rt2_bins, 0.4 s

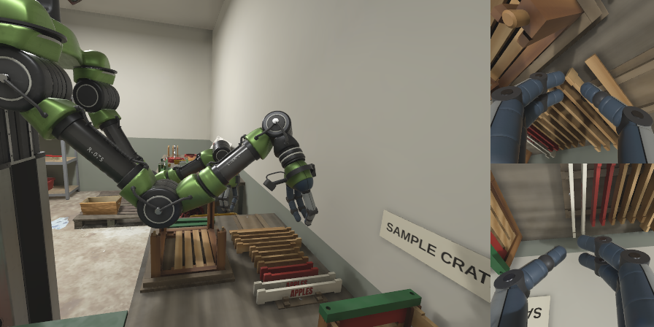R 700 -331 250, 29 4 -96, -3 100 4, 12, tips 0 -15 145, 12 14 146, -12 14 146. L 588 71 124, -6 -26 -96, 71 67 -22, 18, tips 0 18 146, 12 -17 146, -12 -17 146. Base. Camera 393 -850 490, 26 95 -18, 97 -25 6

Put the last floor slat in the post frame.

0 128 128 128 128 128 128 229 128 128 128 128 128 128 128 128 128 171 134 109 141 139 183 219 128 128 128 128 128 128 128 128 128 128 128 128
